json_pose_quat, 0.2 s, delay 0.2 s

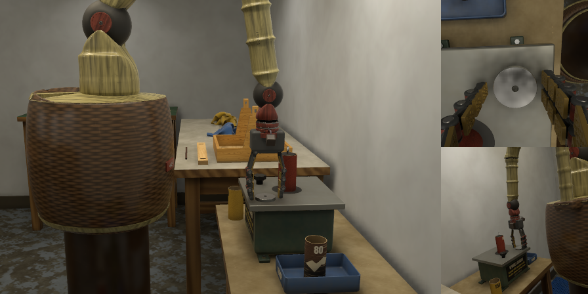R 458 91 193, 0 0 -100, -96 -28 0, 71. Base. Camera 596 -1128 574, -21 96 -20, 98 22 0
{"arm": {"position": [0.458, 0.091, 0.193], "rotation": [0.001, 0.799, -0.601, -0.001], "gripper": 0.071}, "base": [0.000, 0.000, 0.000]}

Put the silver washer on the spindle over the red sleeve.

{"arm": {"position": [0.458, 0.091, 0.192], "gripper": 0.047}}
